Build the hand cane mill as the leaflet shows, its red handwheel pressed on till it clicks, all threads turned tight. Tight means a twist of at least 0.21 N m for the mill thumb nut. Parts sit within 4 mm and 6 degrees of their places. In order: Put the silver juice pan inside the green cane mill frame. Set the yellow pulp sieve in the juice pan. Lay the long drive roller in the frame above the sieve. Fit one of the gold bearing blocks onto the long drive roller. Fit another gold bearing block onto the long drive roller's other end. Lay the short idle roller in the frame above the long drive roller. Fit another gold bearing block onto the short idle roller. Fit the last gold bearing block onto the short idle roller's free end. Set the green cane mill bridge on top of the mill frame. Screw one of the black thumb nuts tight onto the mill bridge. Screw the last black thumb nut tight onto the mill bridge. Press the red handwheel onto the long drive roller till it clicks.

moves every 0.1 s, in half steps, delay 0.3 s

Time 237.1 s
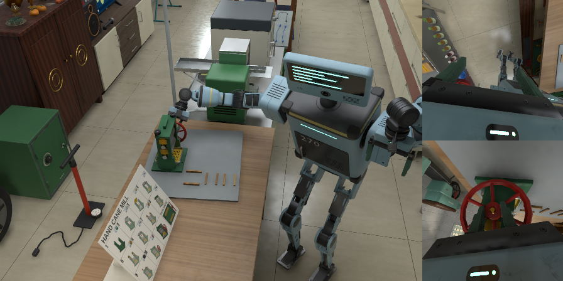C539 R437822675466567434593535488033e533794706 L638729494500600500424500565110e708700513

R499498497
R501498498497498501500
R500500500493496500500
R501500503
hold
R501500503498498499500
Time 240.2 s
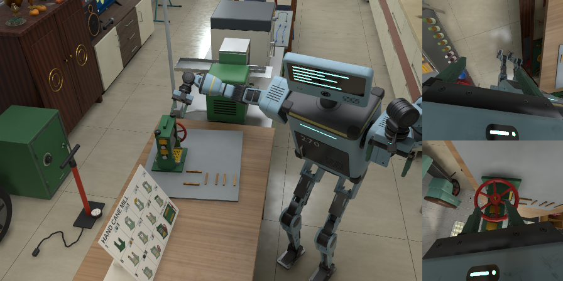C539 R443808695468564431593535489052e533787710 L637729493500600500424500565110e708700513

hold
hold
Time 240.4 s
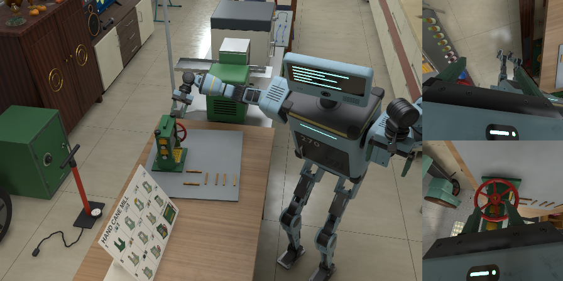C539 R443808695468564431593535489052e533787710 L637729493500600500424500565110e708700513

done
